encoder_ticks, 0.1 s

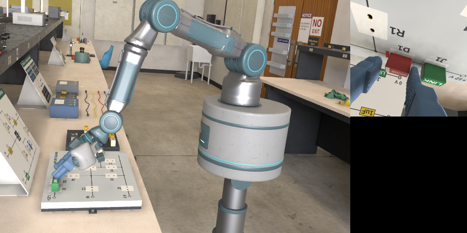R joints -24 66 97 27 -26 -11, 685 236 64, 66 7 -75, -11 99 0, 44. Torso joints 422. Base. Camera 498 1468 597, -14 -96 -24, -99 12 9
1776,2795,3156,2355,1752,1923,44,422,0,0,2048

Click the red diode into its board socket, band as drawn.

1775,2754,3180,2386,1767,1897,44,422,0,0,2048
